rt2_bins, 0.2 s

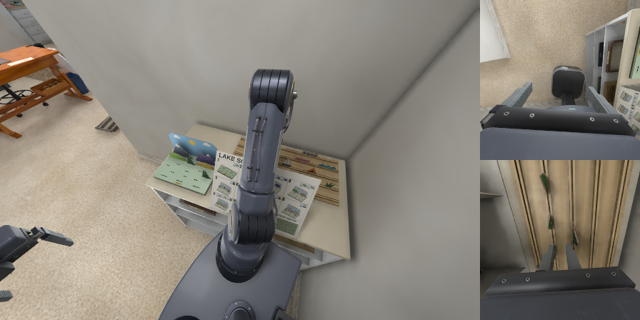R 170 -612 943, 0 0 -100, 21 -98 0, 22. L 420 149 1153, 0 0 -100, 0 -100 0, 110. Base. Head -58 52. Camera 12 -66 1588, 33 -52 -79, -85 -53 0

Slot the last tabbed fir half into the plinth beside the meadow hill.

0 126 127 127 128 128 128 203 128 128 128 128 128 128 0 128 128 128 128 128
